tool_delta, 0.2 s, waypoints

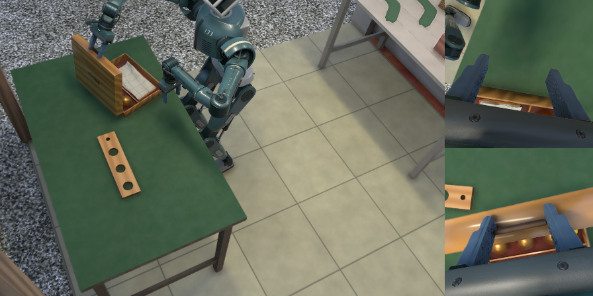R -477 1415 1465, -40 83 -40, -70 0 71, 58. L -122 1568 1346, 0 100 0, -72 0 -70, 70. Base. Camera 1748, 6 83 56, 100 -8 0

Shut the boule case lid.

R453499475500494499494 L500500500500500500500 B500500500
